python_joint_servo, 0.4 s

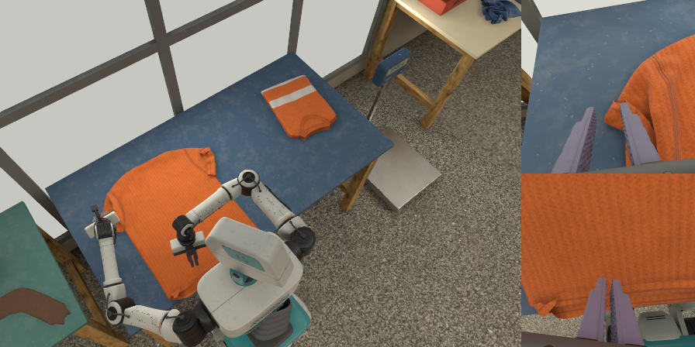R joints 90 2 -87 97 -78 86 113, 300 92 56, -22 10 -97, -33 -94 -2, 7. L joints 56 34 -41 75 -141 68 23, 723 301 43, 67 -2 -75, -3 -100 0, 33. Torso joints 271. Base. Camera -229 217 1684, 37 -32 -87, -62 -79 3
right.servo_j([1.564, 0.039, -1.527, 1.685, -1.355, 1.502, 1.976])
right.gripper.move(0.007)
left.servo_j([0.980, 0.601, -0.717, 1.311, -2.453, 1.181, 0.396])
left.gripper.move(0.033)
torso.move(0.271)
base.move(0.000, 0.000, 0.000)

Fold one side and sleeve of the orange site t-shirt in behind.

right.servo_j([1.586, 0.119, -1.570, 1.841, -1.423, 1.517, 1.929])
right.gripper.move(0.000)
left.servo_j([0.994, 0.570, -0.726, 1.235, -2.458, 1.139, 0.370])
